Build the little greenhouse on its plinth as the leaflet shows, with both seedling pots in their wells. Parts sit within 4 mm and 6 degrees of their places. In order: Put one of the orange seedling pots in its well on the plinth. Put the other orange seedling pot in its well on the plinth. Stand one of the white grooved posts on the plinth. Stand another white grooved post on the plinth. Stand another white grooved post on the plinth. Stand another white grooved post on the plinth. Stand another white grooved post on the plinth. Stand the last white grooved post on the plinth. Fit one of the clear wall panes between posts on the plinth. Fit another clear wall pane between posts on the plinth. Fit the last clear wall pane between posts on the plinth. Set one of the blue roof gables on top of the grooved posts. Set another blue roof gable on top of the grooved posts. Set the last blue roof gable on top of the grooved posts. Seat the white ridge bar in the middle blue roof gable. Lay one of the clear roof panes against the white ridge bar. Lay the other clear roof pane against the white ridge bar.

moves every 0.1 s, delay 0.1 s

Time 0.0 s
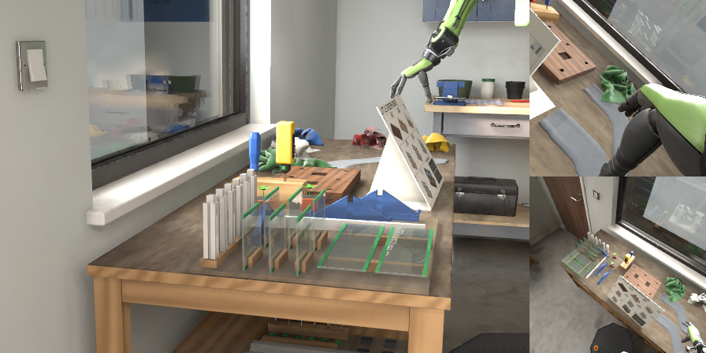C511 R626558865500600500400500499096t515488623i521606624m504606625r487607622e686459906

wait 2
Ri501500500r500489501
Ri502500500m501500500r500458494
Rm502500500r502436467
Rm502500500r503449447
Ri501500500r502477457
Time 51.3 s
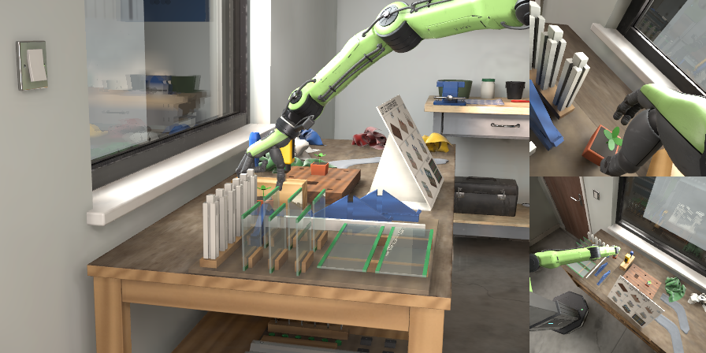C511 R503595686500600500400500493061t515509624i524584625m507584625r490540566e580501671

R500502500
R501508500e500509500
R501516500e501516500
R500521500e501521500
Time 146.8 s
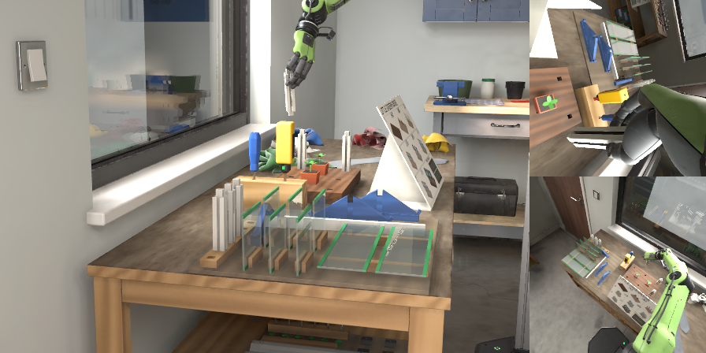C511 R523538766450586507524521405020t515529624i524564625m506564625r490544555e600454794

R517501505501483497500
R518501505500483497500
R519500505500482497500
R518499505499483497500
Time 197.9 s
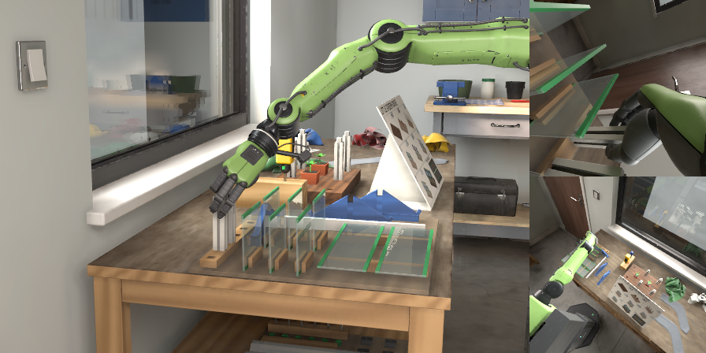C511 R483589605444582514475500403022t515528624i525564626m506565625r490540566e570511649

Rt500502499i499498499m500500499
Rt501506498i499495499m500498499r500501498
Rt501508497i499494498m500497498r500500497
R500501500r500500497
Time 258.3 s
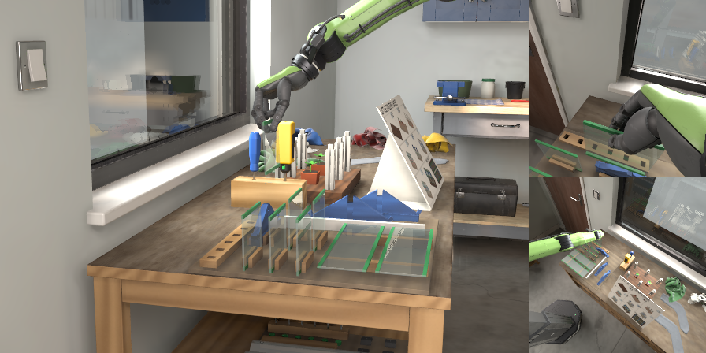C511 R507550634491589456403502525000t515540625i524555625m506555626r490539561e598471637

hold
hold
hold
hold
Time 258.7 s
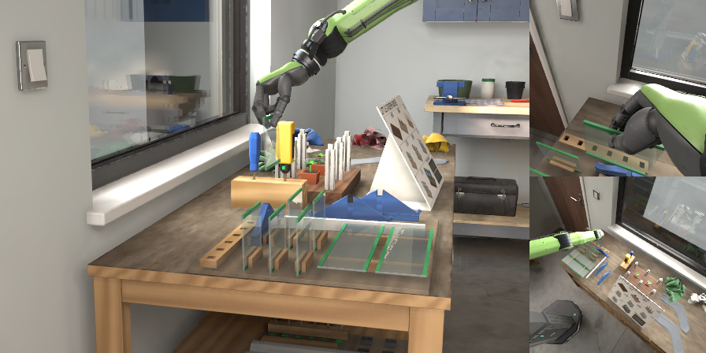C511 R507549634491589456403503525000t515540625i524555625m506555626r490539561e598471637

R497486498499498499500
R494473495498495497500
R492464493497494496500
R493462491497494496500
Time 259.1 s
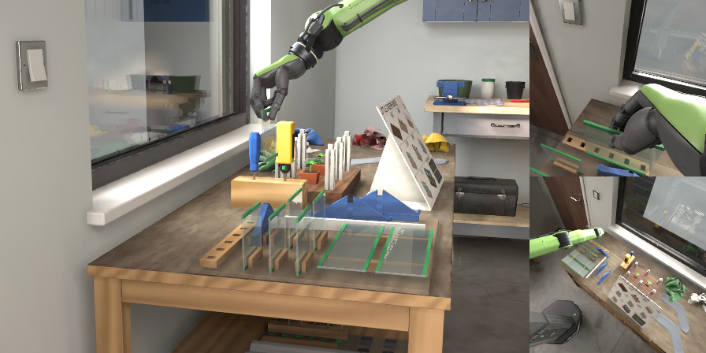C511 R505542633495588454402506521000t515540625i524555625m506555626r490539561e595468635

R496468492498495497500
R498478494499496498500
R500489497499498498500
hold
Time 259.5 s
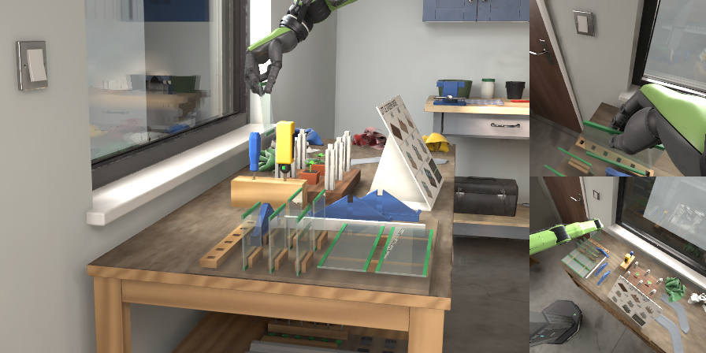C511 R504530629502587451402510514000t515540625i524555625m506555626r490539561e593464632

hold
R500499500
hold
B496500502
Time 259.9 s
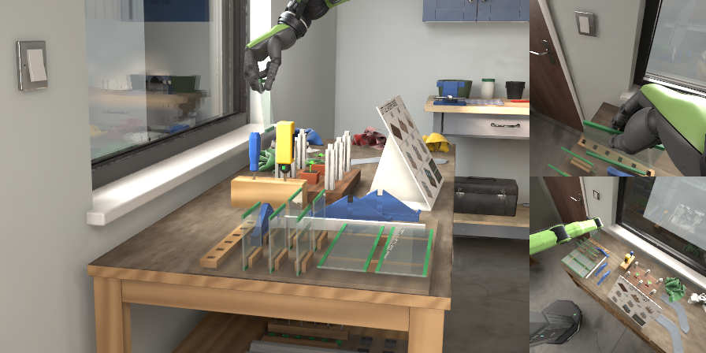C511 R504530629503587451402511514000t515540625i524555625m506555626r490539561e593465632

B490500506
B483500510
B476500514
B469500517
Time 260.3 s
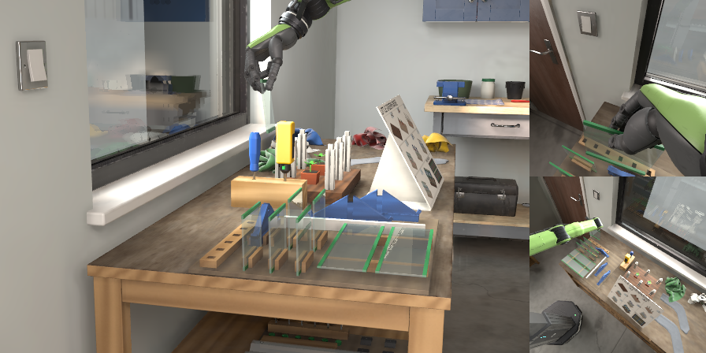C511 R505530629504587451401511512000t515540625i524555625m506555626r490539561e595465635

B462499521
R501499500 B456499525
B450499527
B445499529
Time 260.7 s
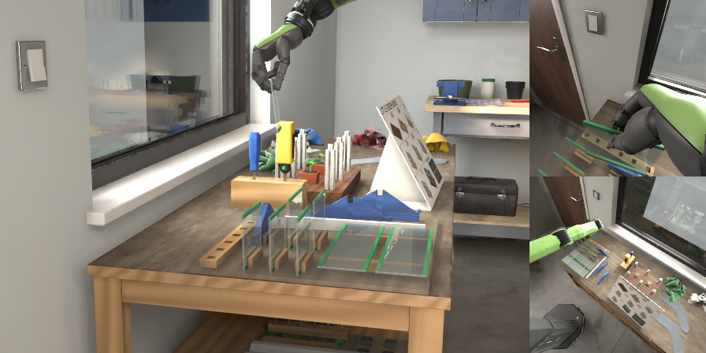C511 R509530631507587451401511506000t515540625i524555625m506555626r490539561e598465640

B441498533
B437498536
B433498537
B430497538
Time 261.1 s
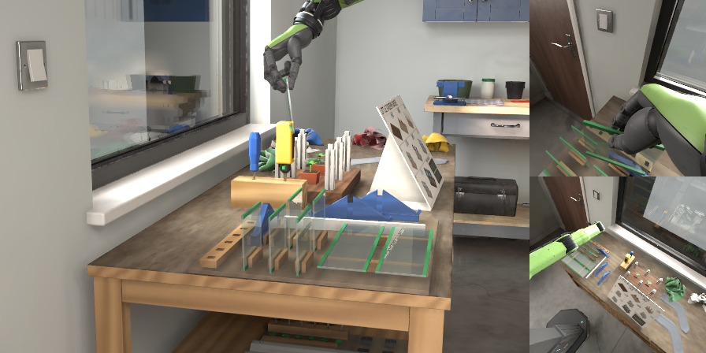C511 R517530635512587452401511495000t515540625i524555625m506555626r490539561e605465655

B428497540
B428497539
R500500500 B427497539
B427497539
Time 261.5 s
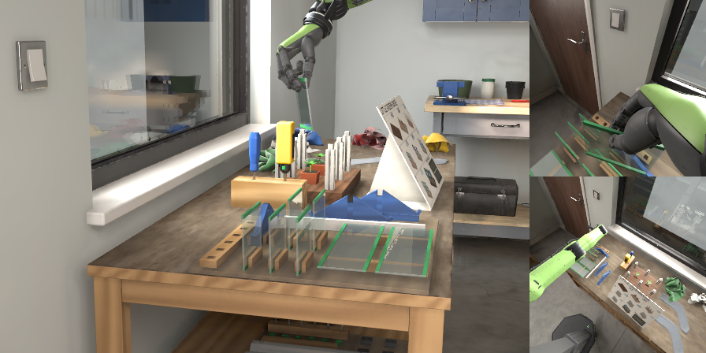C511 R525530639518587454402511483000t515540625i524555625m506555626r490539561e610465670

B429497538
B430497538
B432498537
B435498534
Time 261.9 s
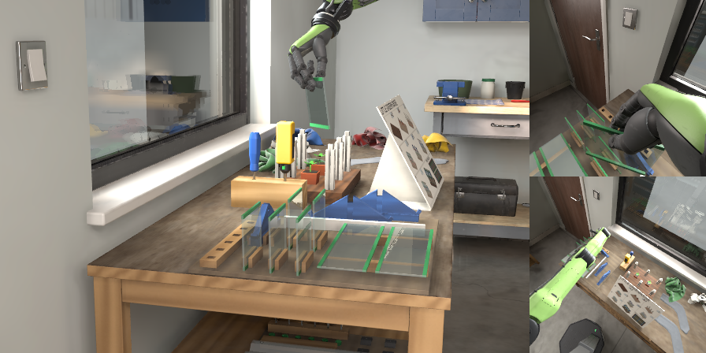C511 R532530645523587456405511472000t515540625i524555625m506555626r490539561e613465686

B439498534
B443498532
B449498528
B454499524
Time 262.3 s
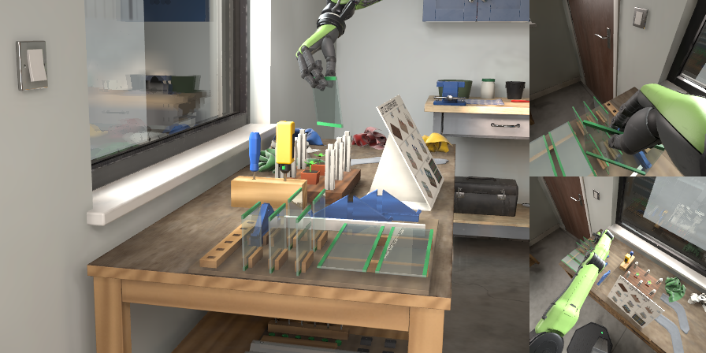C511 R537530650527587459408511463000t515540625i524555625m506555626r490539561e614465696

B460499521
R500500500 B466499518
R500499501 B472499515
B479499510
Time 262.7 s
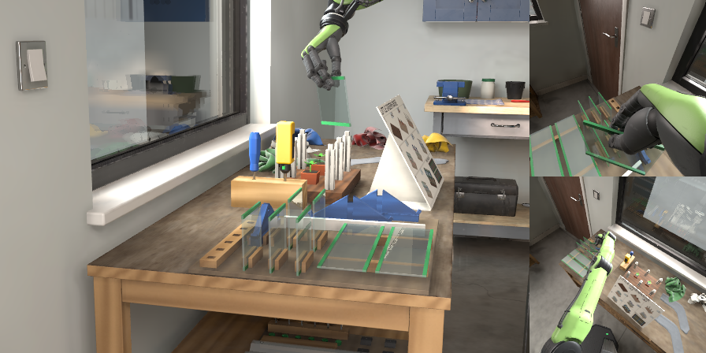C511 R541530655530587461411511457000t515540625i524555625m506555626r490539561e614465707

B487499507
B495500503
B499500497
B500500487
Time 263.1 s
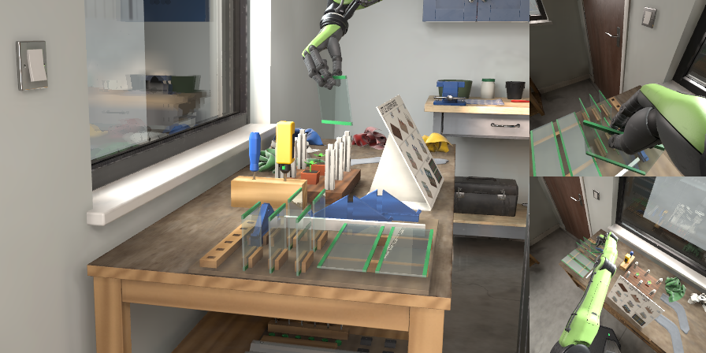C511 R541530657531587461411511455000t515540625i524555625m506555626r490539561e614465709

B500500474
R500500503 B500500461
R499500504 B500500451
R499499503 B500500441
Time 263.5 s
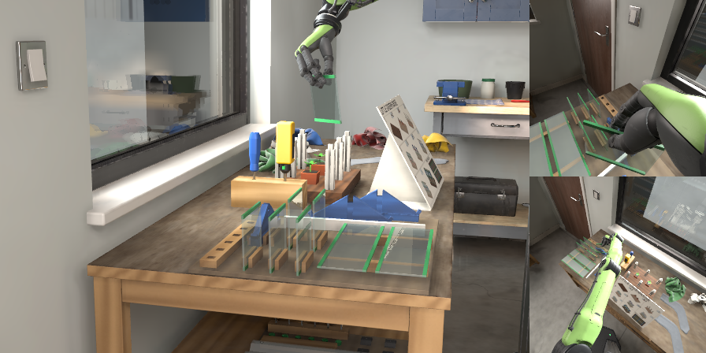C511 R536530670528587459408511462000t515540625i524555625m506555626r490539561e611465718

R500499501 B500500433
B500500428
R501499501 B500500425
B500500422
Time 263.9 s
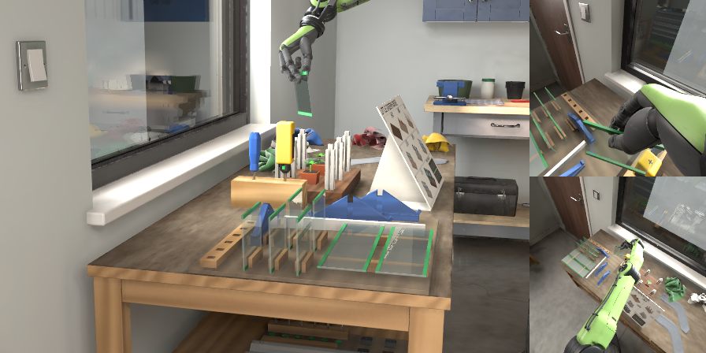C511 R524530717518587454402511483000t515540625i524555625m506555626r490539561e609465750

B500500422
B500500425
B500500429
B500500436
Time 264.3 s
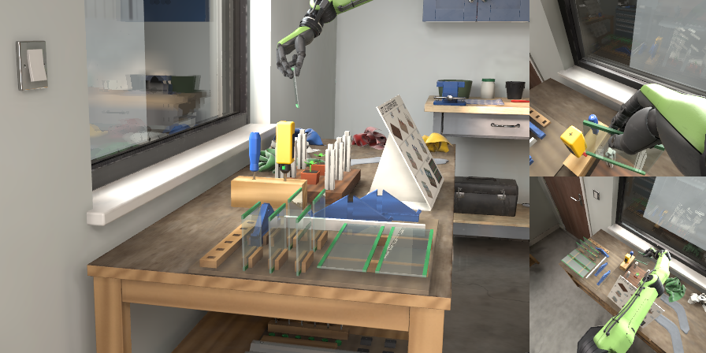C511 R524530766507587451401511506000t515540625i524555625m506555626r490539561e614465778

B499500444
B499499454
B500499465
R500500498 B500499477
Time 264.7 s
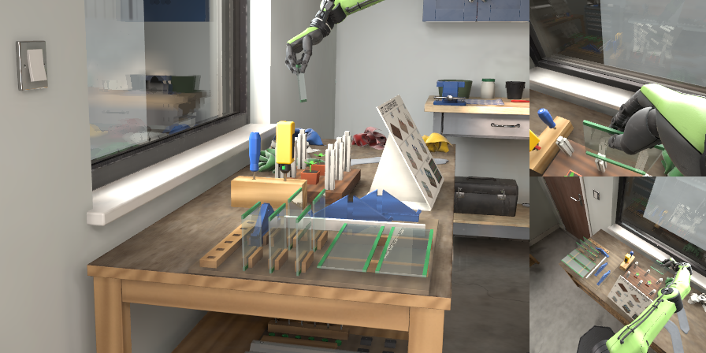C511 R530530800499587451403511521000t515540625i524555625m506555626r490539561e620465796

R499500497 B500499490
R499499496
hold
hold
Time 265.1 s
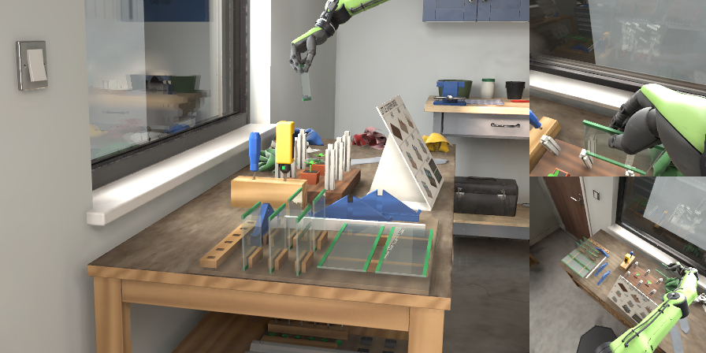C511 R532530805498587451404511524000t515540625i524555625m506555626r490539561e621465798

hold
hold
R497507495502500502500 B500500500
R494515489504501505500
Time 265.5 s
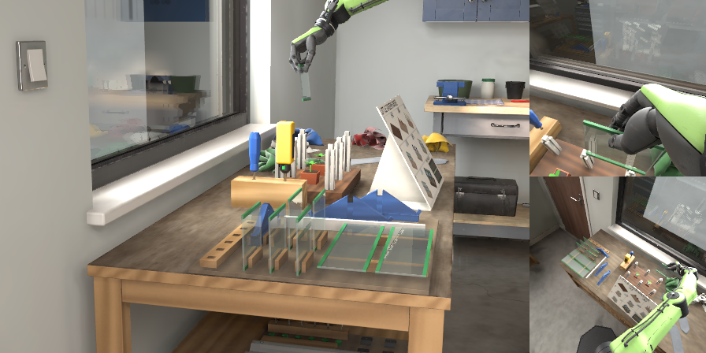C511 R531530805497587451404511524000t515540625i524555625m506555626r490539561e621465797

R492519485505501506500
R493520485505501506500
R495516488504501505500
R497510492503501504500
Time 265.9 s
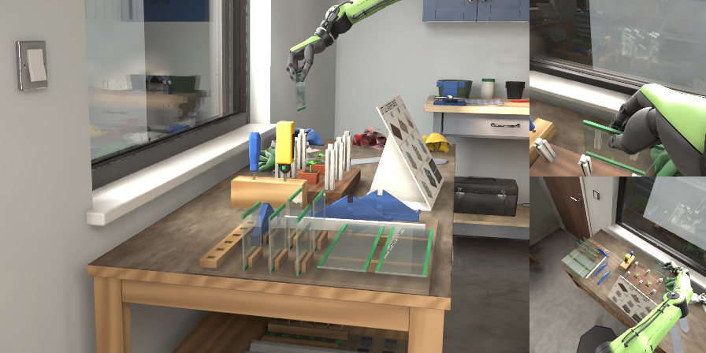C511 R528539799489590457403501526000t515540625i524555625m506555626r490539561e621465798

R499504496
hold
hold
R500502499
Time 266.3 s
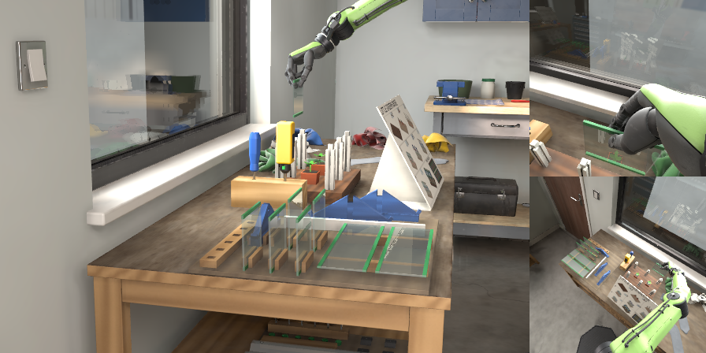C511 R527541798487590459404498527000t515540625i524555625m506555626r490539561e621465798

R500508500e500509500
R500516500e500517500
R500522500e500521500
R499522500e500522500
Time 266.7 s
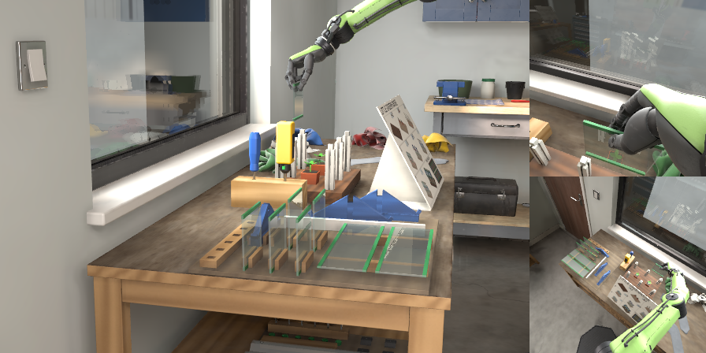C511 R528546798487590459404498527000t515540625i524555625m506555626r490539561e621472798

R499517500e500518500
R500508500
hold
hold
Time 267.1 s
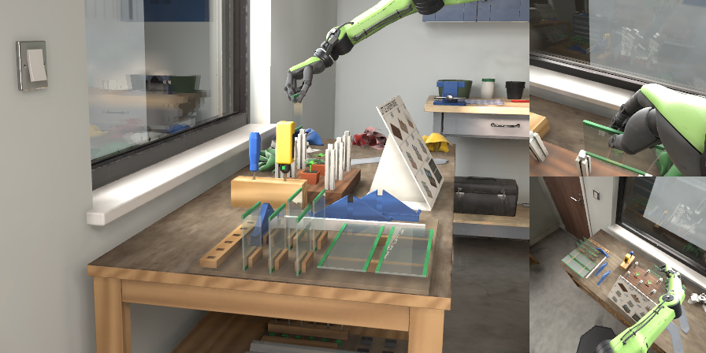C511 R527552798487590459404498527000t515540625i524555625m506555626r490539561e621477798

hold
hold
R500501499500501500500
R500502499501501501500
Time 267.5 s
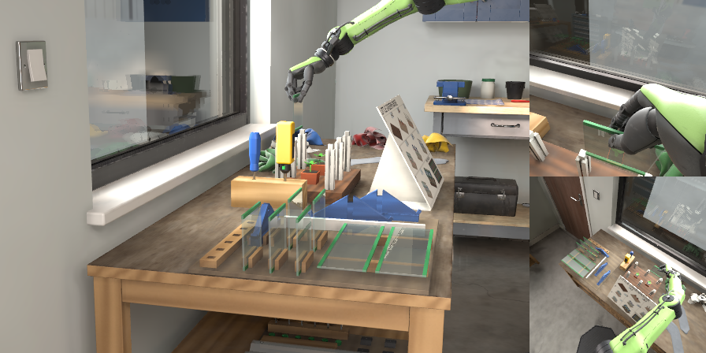C511 R527552798487590459404498527000t515540625i524555625m506555626r490539561e621476798

hold
R501500500
hold
hold
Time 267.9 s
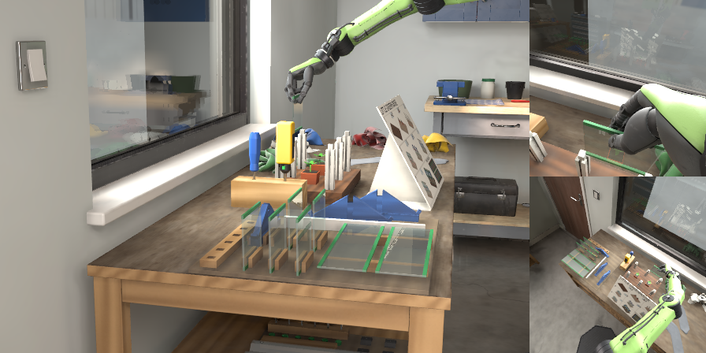C511 R527552798486590460404497527000t515540625i524555625m506555626r490539561e621477798

R500500500
R501505500e500505500
R501511500e500512500
R500515500e500516500
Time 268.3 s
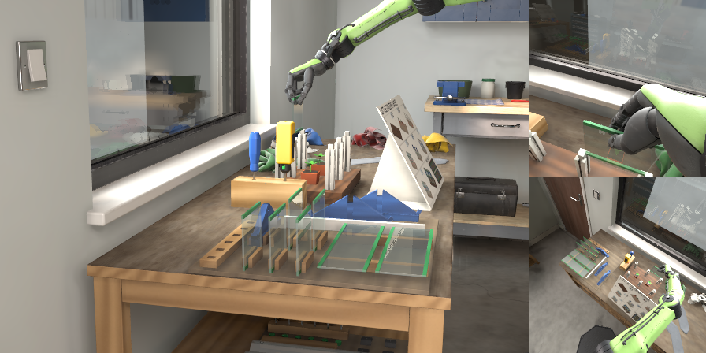C511 R528555798486591460404497527000t515540625i524555625m506555626r490539561e621479798

R499513500e499514499
hold
hold
hold
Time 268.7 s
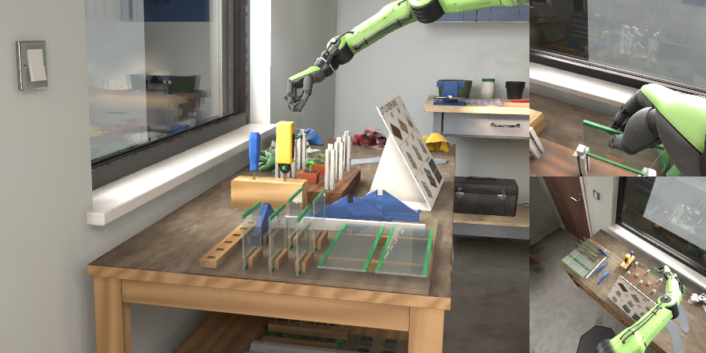C511 R527558798486591460404497527000t515540625i524555625m506555626r490539561e621482798

hold
hold
R500501500
R500504499e500505500
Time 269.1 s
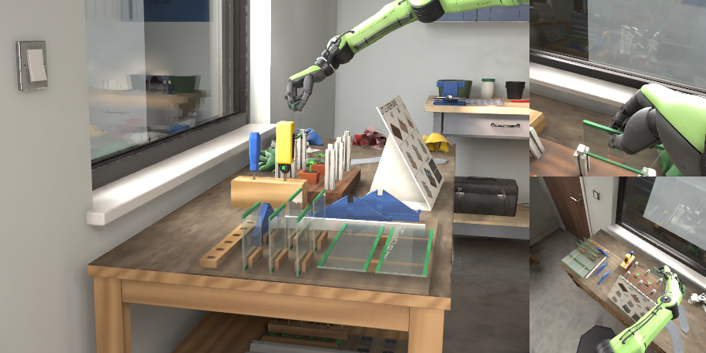C511 R527559798486591460404497528000t515540625i524555625m506555626r490539561e621483798

R501510499e500511500
R500518500e500517500
R500524500e501523501
R499528500e501525501
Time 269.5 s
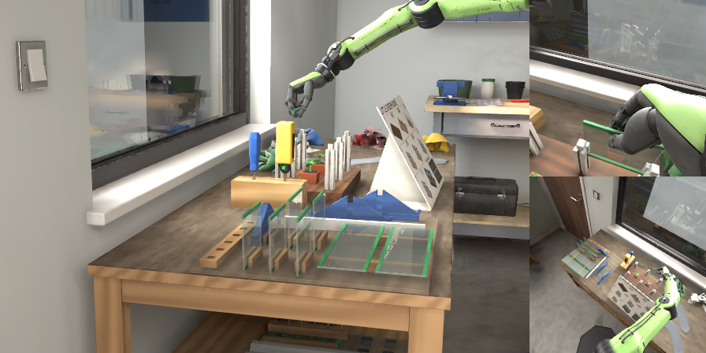C511 R528566797485591460404497528000t515540625i524554625m506555626r490539561e621489798

R499526500e501524501
R499523500e500522500
R499522500e500522500
R499522500e500522500
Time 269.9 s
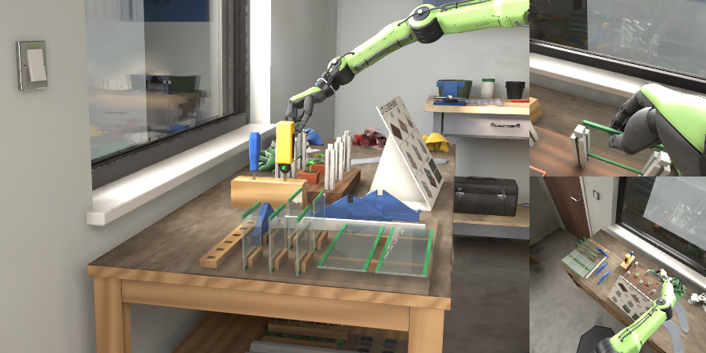C511 R528576797485591460404496528000t515540625i524554625m506555626r490539561e621500798

R499523501e500522500
R499520501e499521499
R499513500e499517498
hold
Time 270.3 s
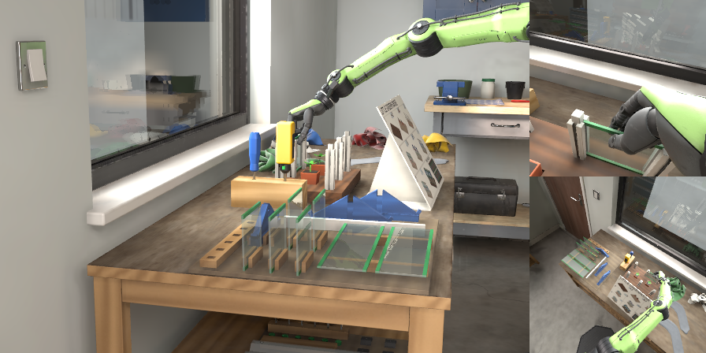C511 R527585798486590460404497528000t515540625i524554625m506555626r490539561e621509798

hold
hold
R501501500
hold
Rt501508498i499497499m500497499r500499501
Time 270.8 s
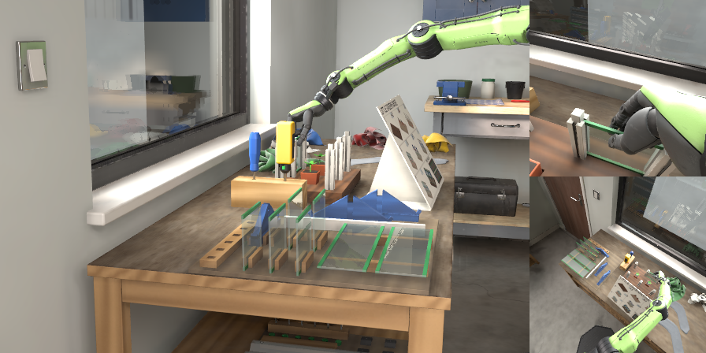C511 R527584798486590460404497527000t515540625i524555625m506555626r490538561e621509798

Rt500502500i500499500m500499500r500499500
Rt500499500i500501500m500501500r500501500
Rt500498500i500502500m500502500r500501499
Rt500497500i500504500m500504500
Rt500495500i500505500m500505500
Rt500493500i500506500m500506500r500500503
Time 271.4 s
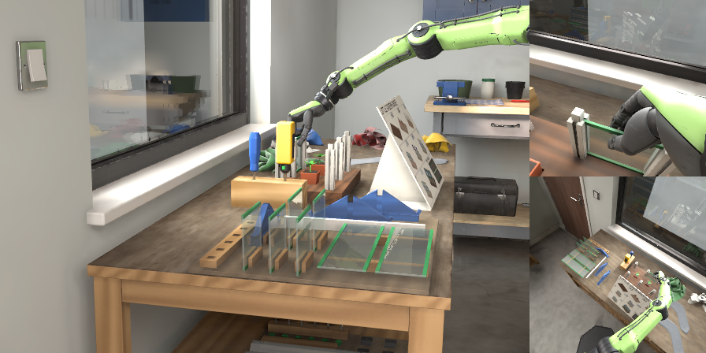C511 R527585798486590460404497527006t515537625i524558626m506558626r490539561e621509798

Rt500495499m500504499r500501504
Ri500502500
Rr500501502
hold
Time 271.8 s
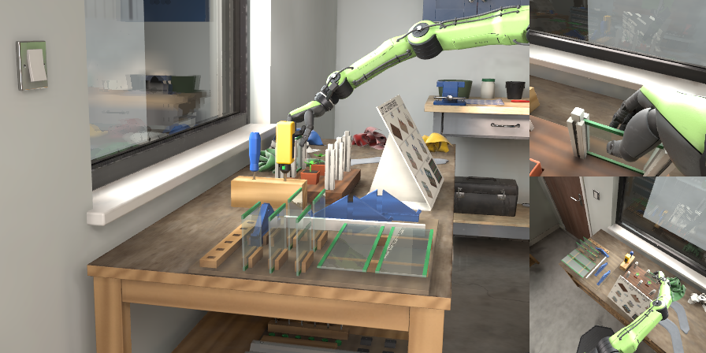C511 R527585798486591460404497527016t515531624i524563626m506563625r490540565e621509798

Rr500500501
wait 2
R500499500
R500496500e500496500
R500489500e500490500
R501482499e500483500
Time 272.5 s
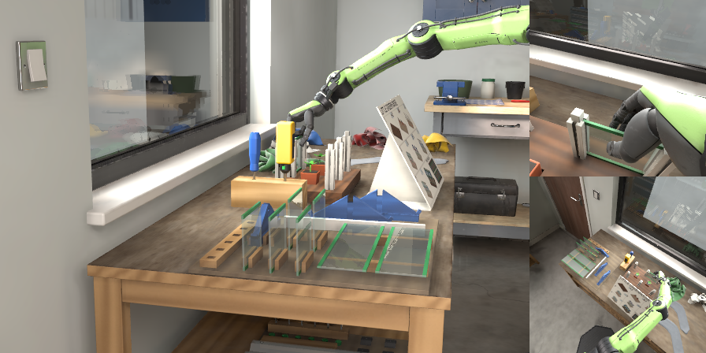C511 R527584798486591460404497527016t515531624i524563626m506563625r490540566e621507798

R501477499e500478500
R501472499e499476499
R501471500e499476498
R502474500e499477499
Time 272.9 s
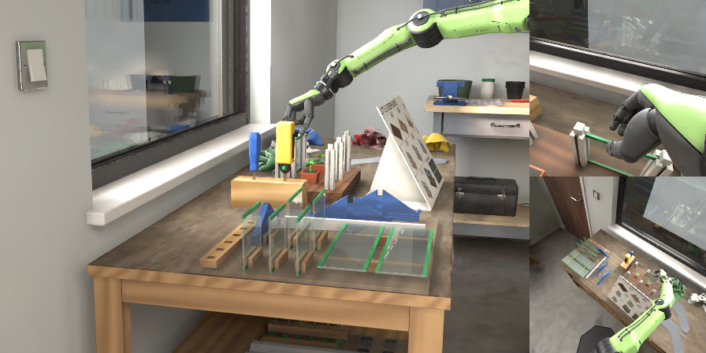C511 R527573798486590460404497527016t515531624i524563626m506563625r490540566e621496798

R502476500e500477500
R502477500e500478500
R502476499e500478500
R502477499e500478500
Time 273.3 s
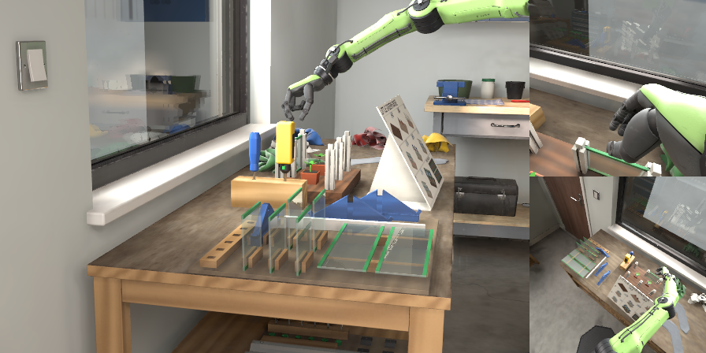C511 R527563798486590460404498527016t515531624i524563626m506563625r490540566e621486798

R502476499e500478500
R502477499e500478500
R502480500e501479501
R502486500e501484502
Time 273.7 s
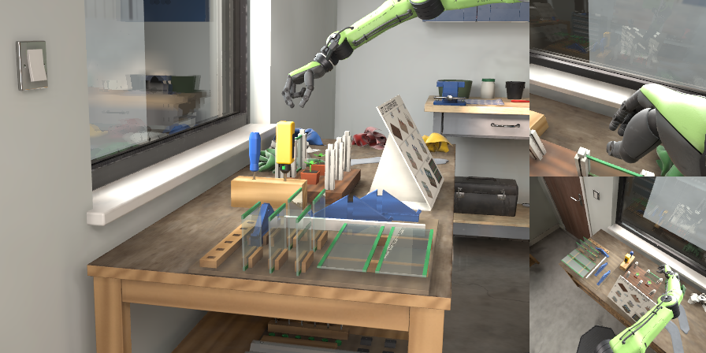C511 R527553798486590460404497527016t515531624i524563626m506563625r490540566e621477798

hold
hold
hold
hold
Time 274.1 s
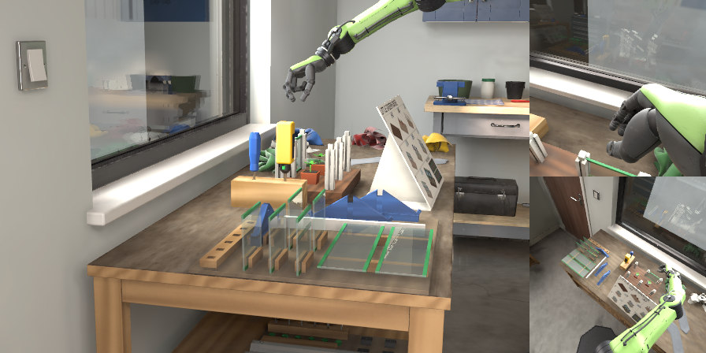C511 R528551798486590460404497527016t515531624i524563626m506563625r490540566e621475798

hold
hold
B500500505
B500500515
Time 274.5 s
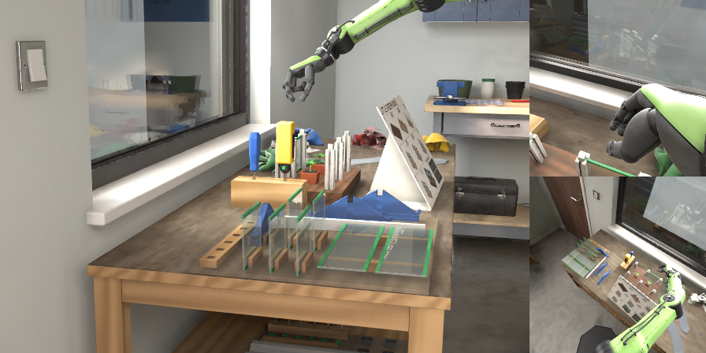C511 R527551798486590460404497527016t515531624i524563626m506563625r490540566e621475798

B500500528
R500499497 B500500540
R500499496 B500500551
B500500559
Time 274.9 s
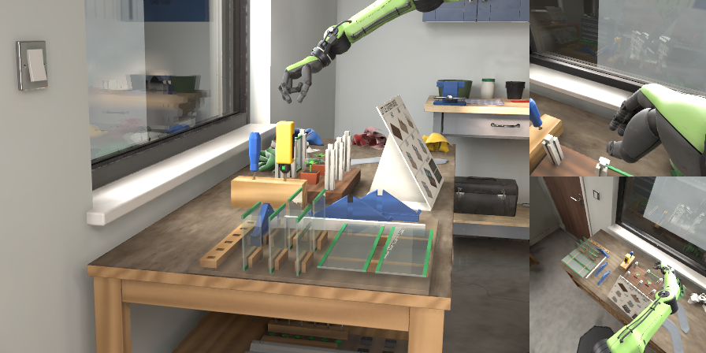C511 R523551778490590459402497518016t515531624i524563626m506563625r490540566e616475784

R501499498500500500500 B500500566
B500500572
B500500577
B500500578
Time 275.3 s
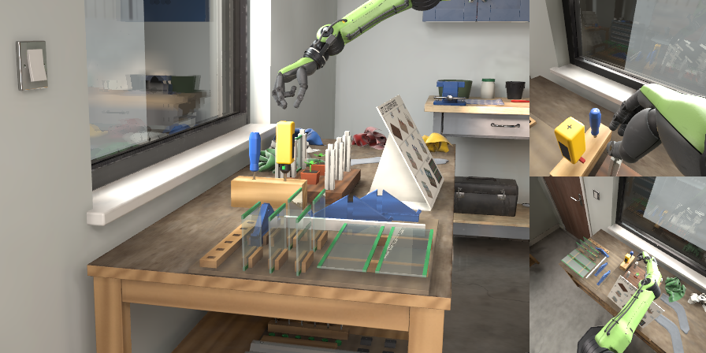C511 R521551733499590457400497498016t515531624i524563626m506563625r490540566e610475758

R501499499 B500500578
B500500576
B500500573
B500500567
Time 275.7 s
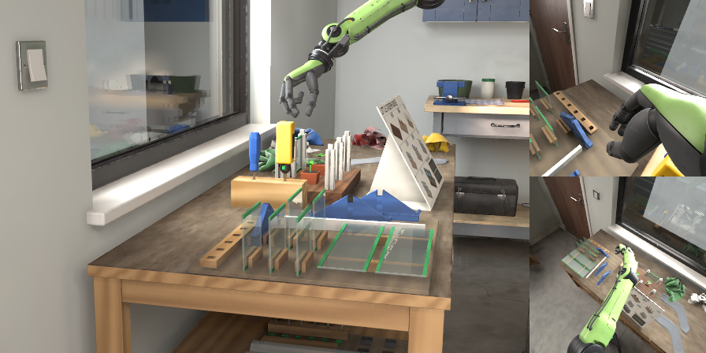C511 R529551684508590458403497475016t515531624i524563626m506563625r490540566e610475729

R500500501 B500500560
B500500550
B500500540
R500499502 B500500529
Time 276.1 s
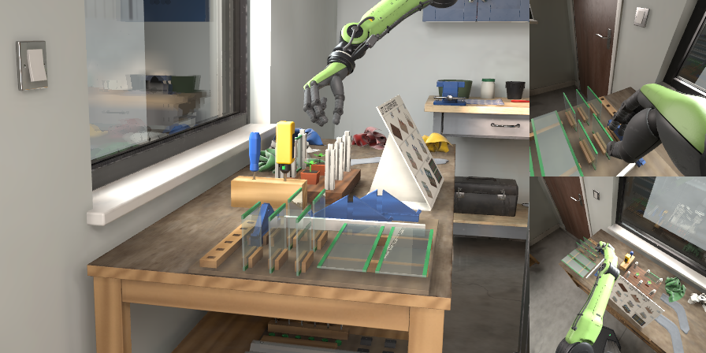C511 R542551649515591460409497459016t515531624i524563626m506563625r490540566e614475709

R499499502 B500500518
R499500503 B501500506
R499500502 B504500498
B509500494
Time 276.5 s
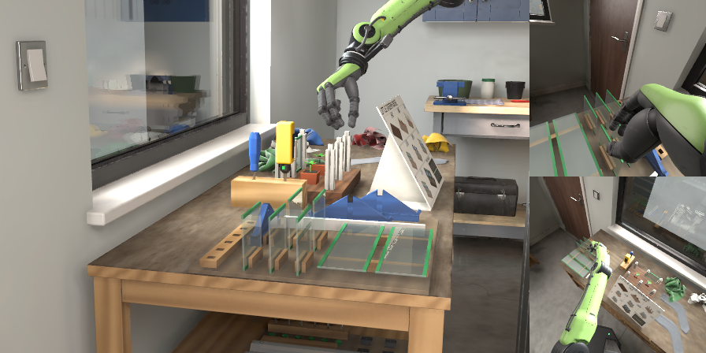C511 R547551641517590461411497455016t515531624i524563626m506563625r490540566e615475705

B516500492
B522500489
B527500486
B532499483
